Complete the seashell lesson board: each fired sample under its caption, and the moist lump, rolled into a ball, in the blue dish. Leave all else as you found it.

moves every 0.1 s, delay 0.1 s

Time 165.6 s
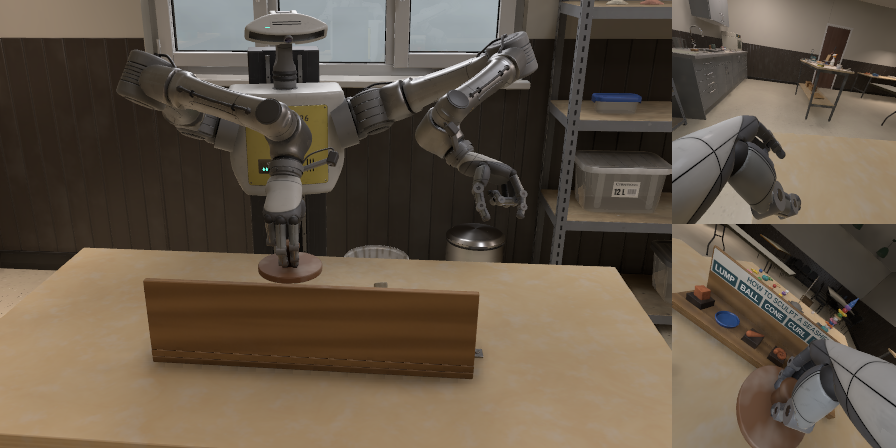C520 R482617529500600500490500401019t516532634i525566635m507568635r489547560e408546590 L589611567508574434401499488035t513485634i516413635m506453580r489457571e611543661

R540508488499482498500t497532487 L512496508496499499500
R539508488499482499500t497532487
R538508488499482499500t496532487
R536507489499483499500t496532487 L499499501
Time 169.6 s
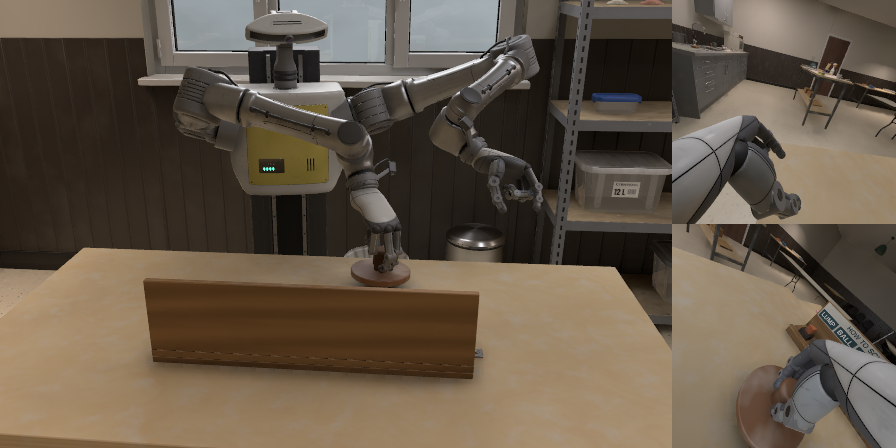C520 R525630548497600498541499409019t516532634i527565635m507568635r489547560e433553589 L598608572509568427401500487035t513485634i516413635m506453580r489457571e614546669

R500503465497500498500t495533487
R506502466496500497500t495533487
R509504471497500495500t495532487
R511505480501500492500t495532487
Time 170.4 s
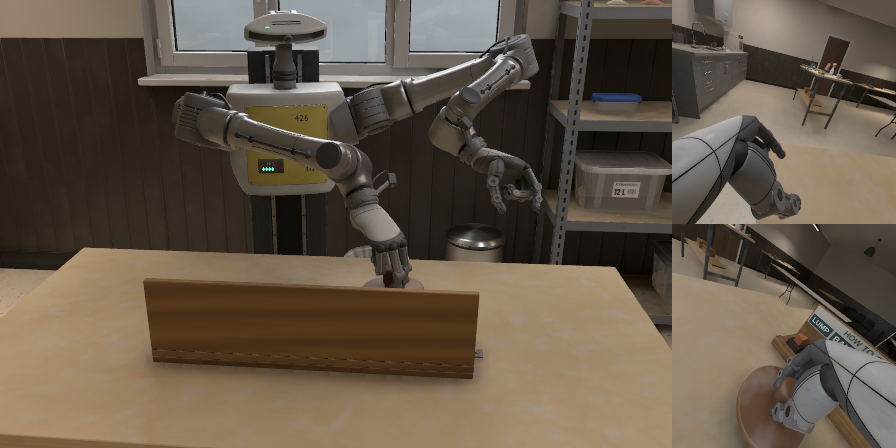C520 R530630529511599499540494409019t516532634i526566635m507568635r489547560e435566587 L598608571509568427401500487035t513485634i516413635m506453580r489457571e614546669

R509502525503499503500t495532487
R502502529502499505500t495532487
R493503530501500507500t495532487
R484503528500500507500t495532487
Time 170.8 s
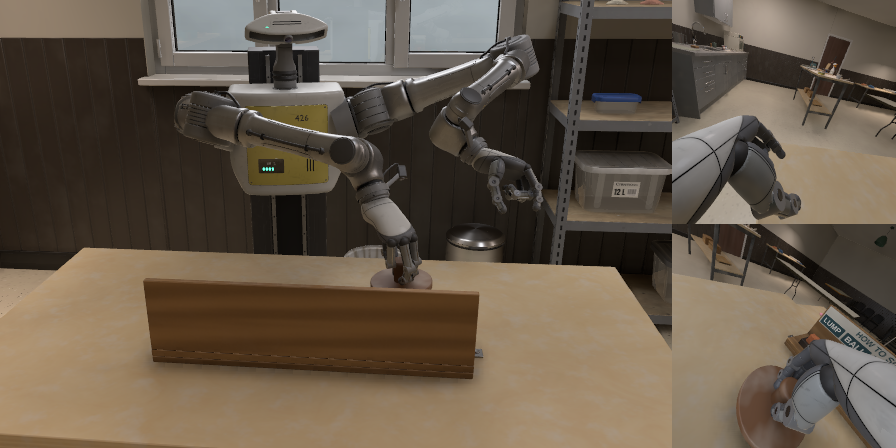C520 R534630538508600504541500409018t516532634i526566635m507568635r489547560e438564588 L598608571509568427401500487035t513485634i516413635m506453580r489457571e614546669

R478503523499500508500t495532487
R476503517497500509500t495532487
R476505508496500509500t495532487
R478507497496499509500t495532487
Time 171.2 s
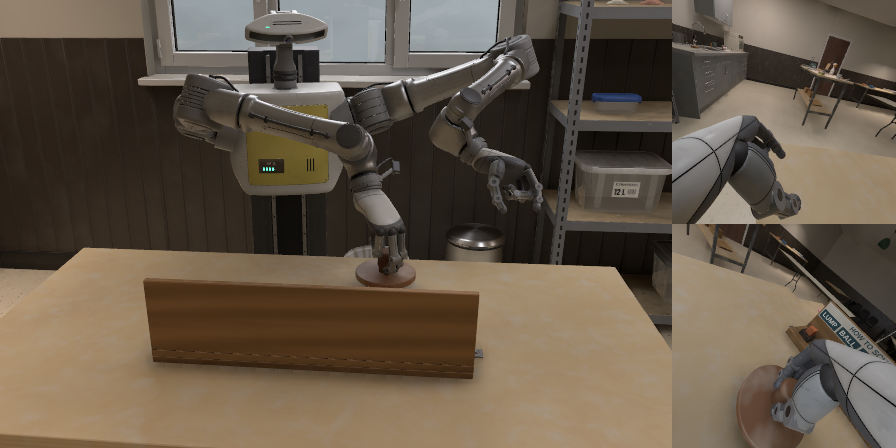C520 R527629547497600500540501409019t516532634i526566635m507568635r489547560e435555589 L598608571509568427401500487035t513485634i516413635m506453580r489457571e614546669

R483499492498499505500t495532487
R489484493501500498500t495533487m499484493
R492477491502500494500t495533487
R491483483502500495500t495532487
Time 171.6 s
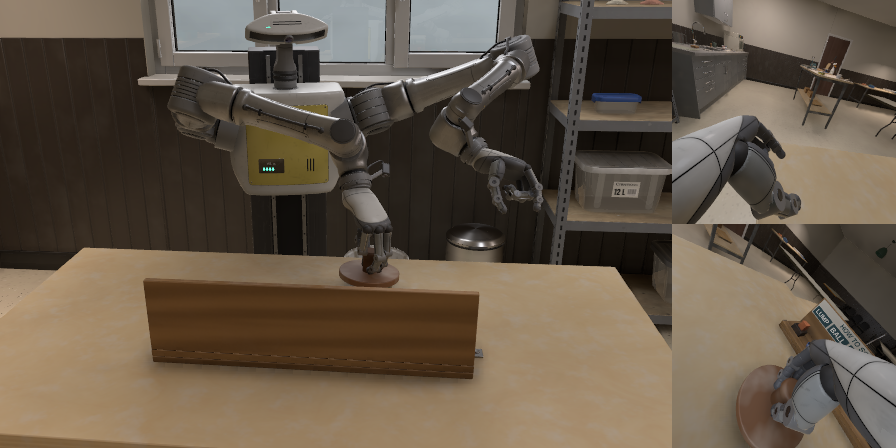C520 R520629546492600497541500409019t516532634i527565635m507568635r489547560e430552589 L598608571509568427401500487035t513485634i516413635m506453580r489457571e614546669

R490494473501500497500t495532487
R489500464501500497500t495532487
R489501463501500497500t495532487
R490500469500500497500t495532487
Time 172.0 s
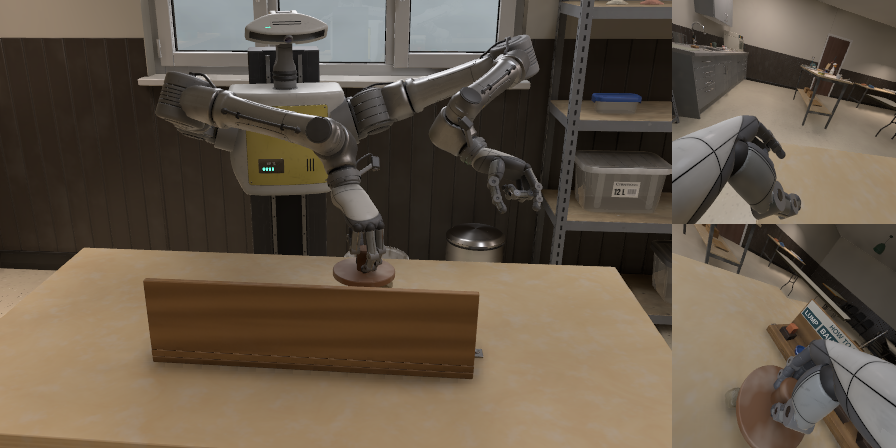C520 R517624536498600499541500409019t516532634i526566635m507568635r489547560e425556587 L598608571509568427401500487035t513485634i516413635m506453580r489457571e614546669

R492498479t495532487
R496498491t495532487
Rt495532487
Rt495532487
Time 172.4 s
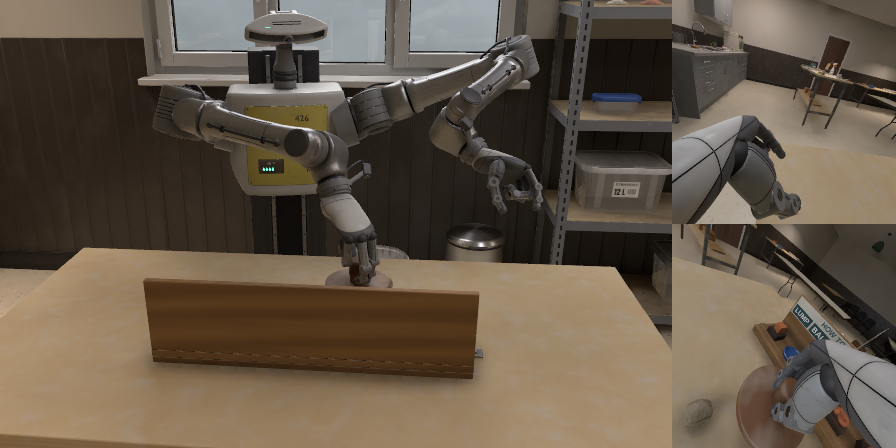C520 R513624524501600500541499409019t516532634i526566635m507568635r489547560e424560586 L598608571509568427401500487035t513485634i516413635m506453580r489457571e614546670

Rt495532487
R504500506499501499500t495532487
R515501517498501499500t495532487
R525502527496500500500t495532487
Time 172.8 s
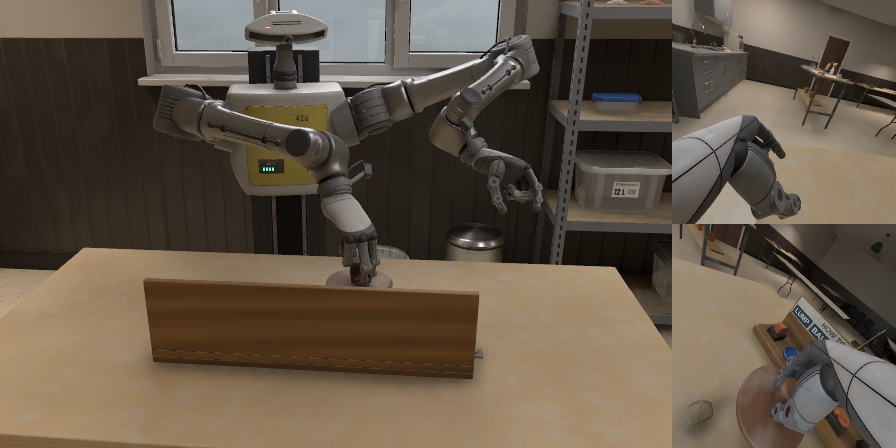C520 R514624525502600499541498409019t516532634i526566635m507568635r489547560e424560586 L598608571509568427401500487035t513485634i516413635m506453580r489457571e614546669

R531505532495500501500t494532487
R526510527496500501500t494532487
R514515516498500500500t494532487
R506514508501500497500t494532487
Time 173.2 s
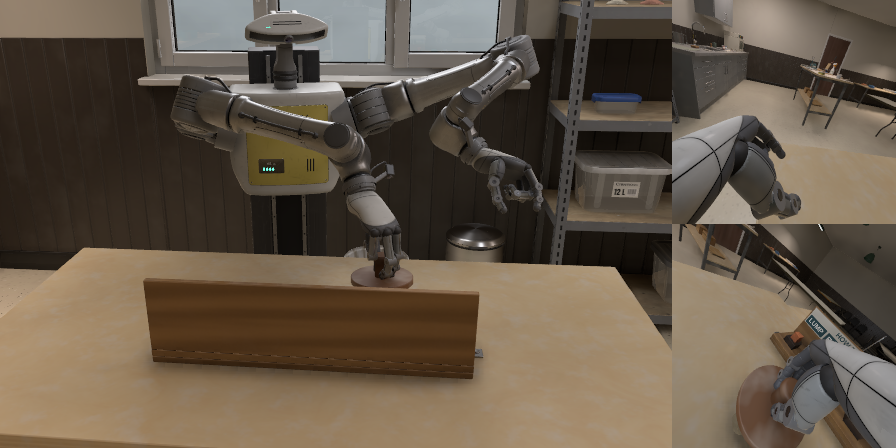C520 R526627536501600493541493409019t516532634i526566635m507568635r489547560e434557588 L599608571509568427401500487035t513485634i516413635m506453580r489457571e614546669

R505508507506500494500t494532487
R506506512508500494500t494532487i497485494m499483492
R506506520506499498500t494531487
R503506527504499502500t494531487
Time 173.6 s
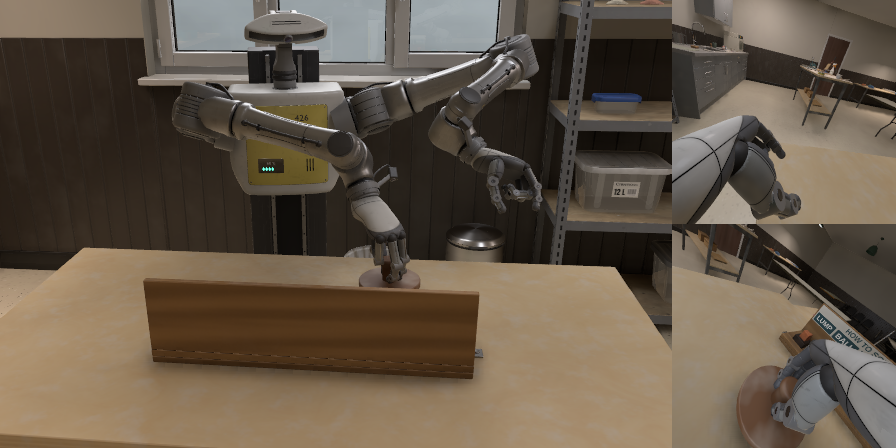C520 R529630539506600498540496408018t516533633i527566635m507569635r489547560e434560588 L598608571509568427401500487035t513485634i516413635m506453580r489457571e614546669

R497505531503500505500t494531487
R489505529502500506500t494531488
R482504527501500507500t494531488
R478504523499500508500t494531488
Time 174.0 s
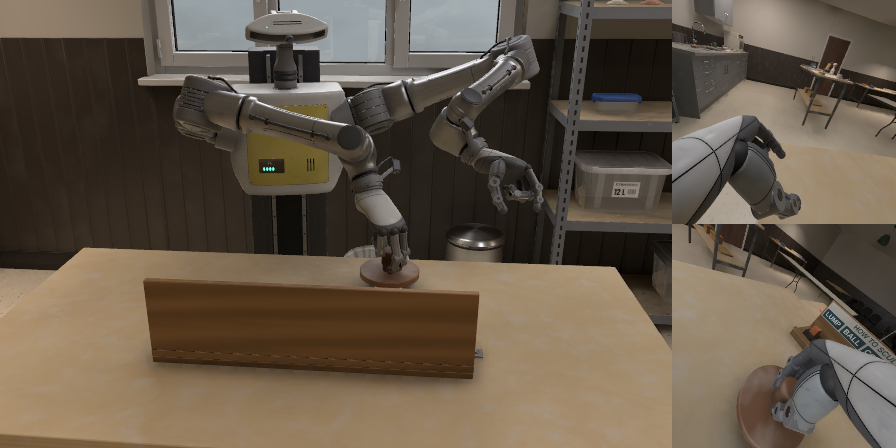C520 R530630550503600504540502408018t516533633i527566635m507569635r489547560e434556589 L599608571509568427401500487035t513485634i516413635m506453580r489457571e614546669

R477505516497499509500t494532487
R479504508496499507500t494532487e497489503
R481505499496500503500t494532487e494493501
R485505492497500499500t494532487i496486495
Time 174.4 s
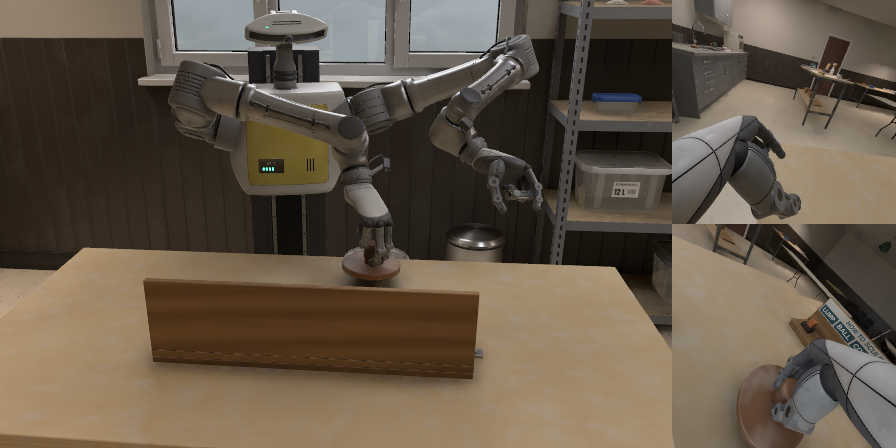C520 R521630557492600499541502409018t516532634i527565634m507568635r489547560e432549590 L598608571509568427401500487035t513485634i516413635m506453580r489457571e614546669

R491505485499500495500t494532487
R500505480501500493500t494532487
R510505479502500493500t494532487
R518505481502500493500t494532487
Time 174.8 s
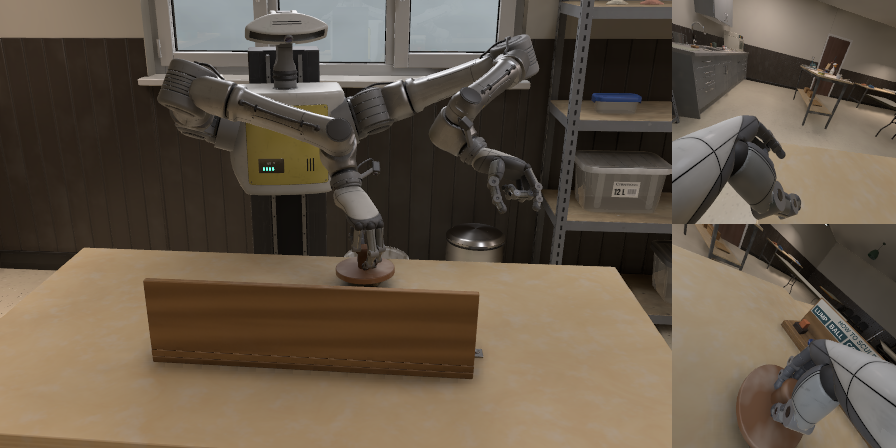C520 R519630552500600496540496409018t516532634i526565634m507568635r489547560e427550589 L598608571509568427401500487035t513485634i516413635m506453580r489457571e614546669

R524504486502500492500t494532487
R526503492503500492500t494532487
R527503500503500493500t494532487
R525504506504500495500t494532487
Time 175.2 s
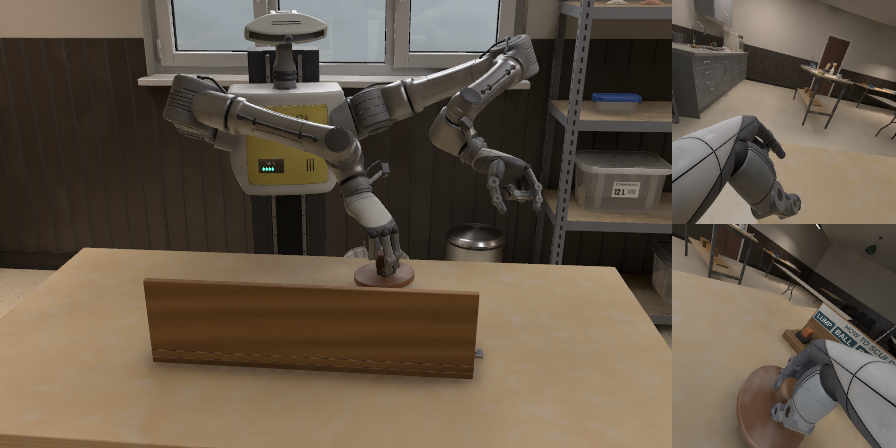C520 R528630545511599500540495408019t516532634i526566635m506568635r489547560e430557588 L598608571509568427401500487035t513485634i516413635m506453580r489457571e614546669

R519504510504499499500t494532487
R512503513502499503500t494532487i497484494
R504503516499500506500t493532487
R495504517497500508500t493532487
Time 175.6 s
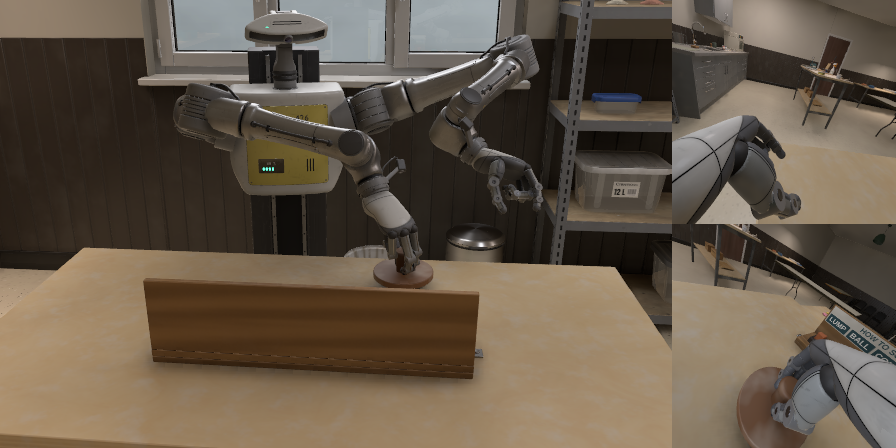C520 R537630549512599505541500409019t516532633i525566635m506568634r489547560e437560588 L598608571509568427401500487035t513485634i516413635m506453580r489457571e614546669

R486504514497500508500t493532487
R478504508496500507500t493532487
R471504500496500507500t493532487
R469503493496500506500t493532487
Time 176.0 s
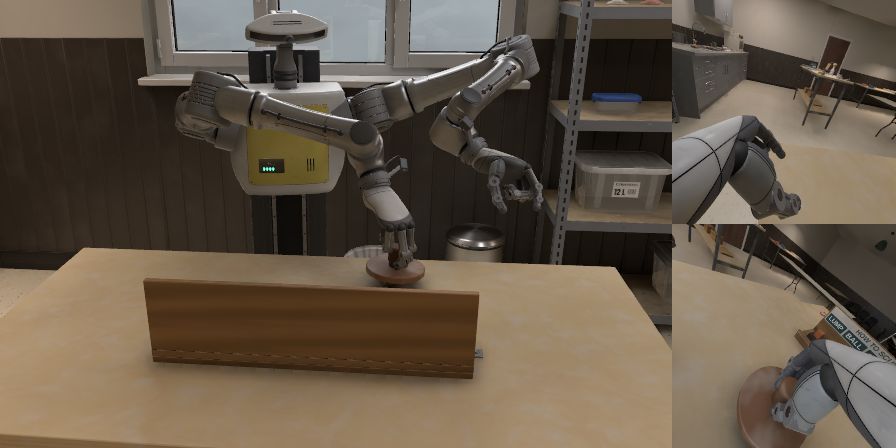C520 R532630554501600500540500408019t516532633i525566635m506568634r489547560e438554590 L598608571509568427401500487035t513485634i516413635m506453580r489457571e614546669

R471503486496500505500t493532487
R476502481496500503500t493532487
R482501478497500501500t493532487i498485495
R488503477498500499500t493532487
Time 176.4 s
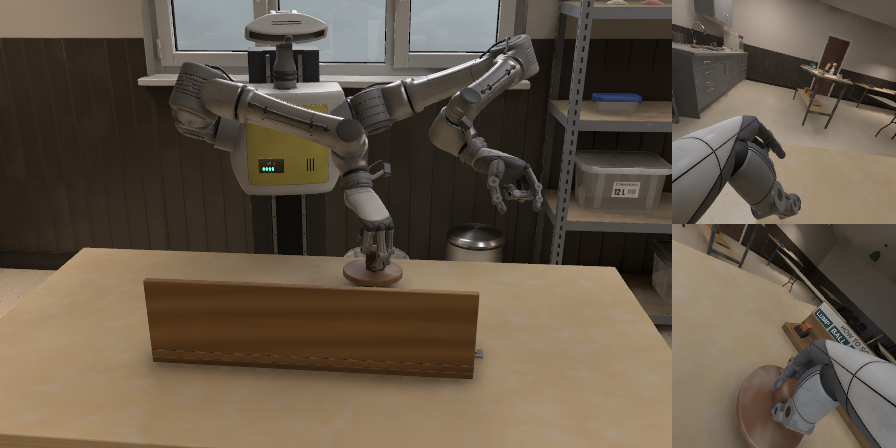C520 R522630550495600494540497409019t516532634i525566635m506568635r489547560e432551590 L598608571509568427401500487035t513485634i516413635m506453580r489457571e614546669

R496504480499500497500t492532487
R501497486500499496500t492532487
R500484492503500497500t492532487
R496480490504500497500t492532487
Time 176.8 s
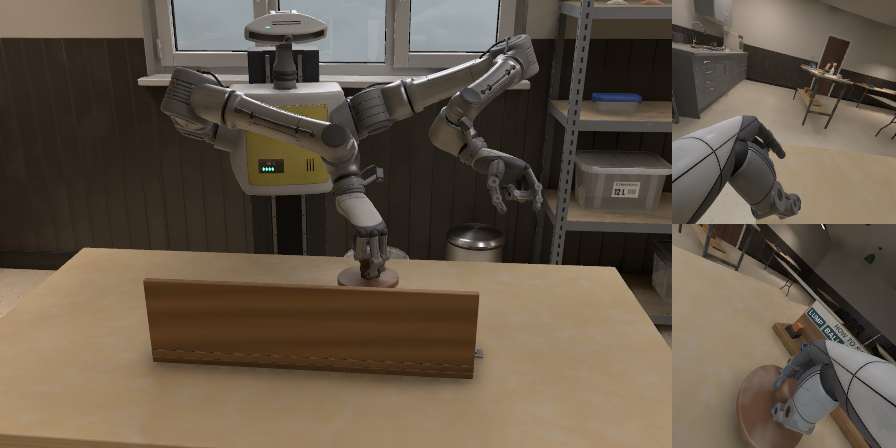C520 R519629540498600493541494409019t516532634i526566635m507569635r489547560e428554588 L598608571509568427401500487035t513485634i516413635m506453580r489457571e614546669

R490486480503500497500t492532487
R486496472502500498500t492532487
R486499468502500499500t492532487
R489500475t492532487
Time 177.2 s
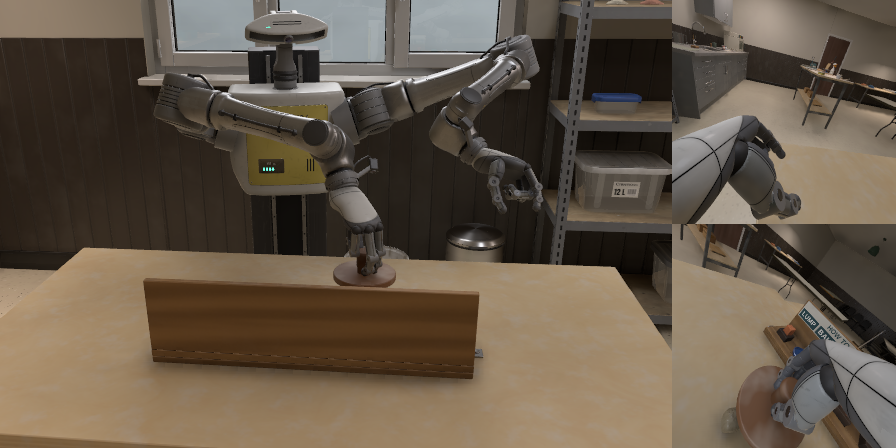C520 R516624532502600498540497409019t516532634i526566635m507569635r489547560e424556587 L598608571509568427401500487035t513485634i516413635m506453580r489457571e614546669

R494499489500500499500t492532487
Rt492532487
Rt492532487
Rt492532487
